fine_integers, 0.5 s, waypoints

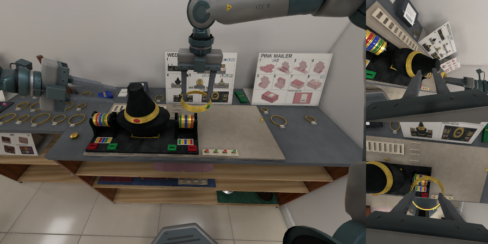R 548 -103 245, 0 0 -100, -19 -98 0, 76. L 553 200 277, 45 -71 -55, 29 -46 84, 37. Base. Head -6 46. Camera 135 -7 550, 69 -8 -72, -11 -99 0
54840,-10334,24491,31231,-2964,32,7632,55277,20030,27740,20804,6060,3244,3667,0,0,0,-1083,7992

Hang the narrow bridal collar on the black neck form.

57534,1663,31468,29958,-9410,85,7880,55274,20033,27696,20802,6053,3247,3667,1,-23,1,-1077,7991
